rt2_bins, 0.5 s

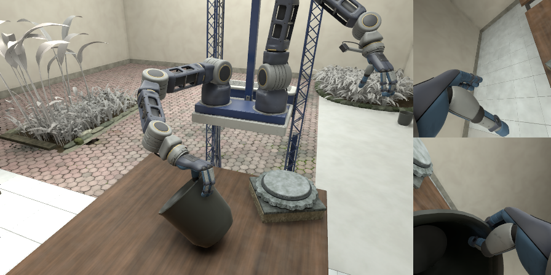R 848 77 186, 28 43 -86, 2 89 46, 1, tips 15 28 103, 17 42 104, 3 40 104, -11 37 101. L 389 487 401, 0 0 -100, -79 -61 0, 81, tips 13 10 103, 18 -89 104, 3 -89 105, -11 -90 102. Camera 1403 287 639, -84 -33 -44, -37 93 1

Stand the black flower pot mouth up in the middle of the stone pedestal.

0 93 178 155 56 125 122 255 127 129 127 128 128 128 127 129 129 128 128 128 128 128 128 128 128 128 0 128 128 128 128 128 128 128 128 128 128 128 128
